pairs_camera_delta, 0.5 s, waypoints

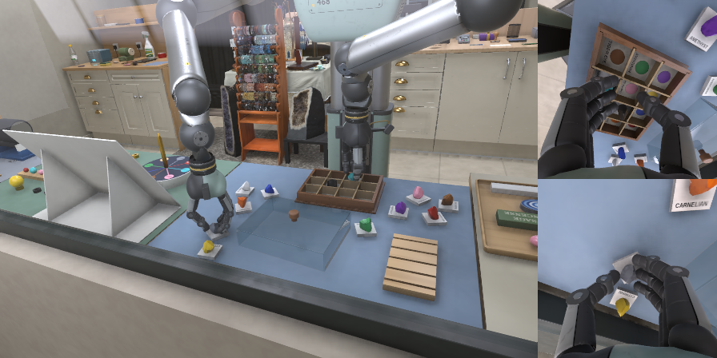R -136 110 862, 8 89 45, 98 -14 11, 21, tips 0 -20 145, 23 16 146, 0 19 147, -23 16 146. L 240 -22 967, 9 89 44, -10 45 -89, 29, tips 0 23 145, 23 -21 146, 0 -24 146, -23 -21 146. Base. Camera 1310, -9 -89 -45

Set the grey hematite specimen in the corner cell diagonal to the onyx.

R: position x=+1 y=-1 z=-1 grip=-16 thumb thumb_x=+0 thumb_y=+8 thumb_z=-3 index index_x=+0 index_y=-3 index_z=-1 middle middle_x=+0 middle_y=-8 middle_z=-2 ring ring_x=+0 ring_y=-3 ring_z=-1 | L: position x=-9 y=+53 z=-106 rotation rx=+4.4 ry=+34.9 rz=+18.7 grip=+1 thumb thumb_x=+0 thumb_y=+2 thumb_z=+0 index index_x=+0 index_y=-1 index_z=+0 middle middle_x=+0 middle_y=+0 middle_z=+0 ring ring_x=+0 ring_y=-1 ring_z=+0 | base forward=+0 left=+0 turn_left=+0.0
